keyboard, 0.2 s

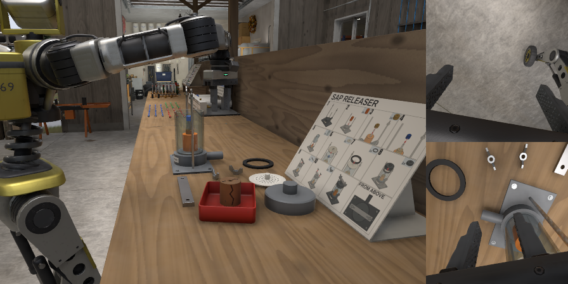R 25 127 1041, 0 100 0, -76 0 -65, 44. L -790 90 1381, 0 100 0, 70 0 -71, 110. Base. Camera 342, 0 23 97, 100 1 0

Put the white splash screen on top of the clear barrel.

R> d32 f17 s30
